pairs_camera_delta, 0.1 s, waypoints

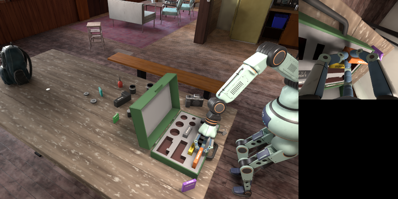R 281 265 1045, -22 94 27, -47 14 -87, 9, tips 0 -8 144, 13 6 145, -13 6 145. Base. Camera 921, 1 -80 -60

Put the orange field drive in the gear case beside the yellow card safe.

position x=+0 y=+4 z=+3 rotation rx=+0.6 ry=+0.0 rz=+0.0 grip=+6 thumb thumb_x=+0 thumb_y=+1 thumb_z=+0 index index_x=-33 index_y=-7 index_z=-23 middle middle_x=+32 middle_y=-7 middle_z=-22 | base forward=+0 left=+0 turn_left=+0.0
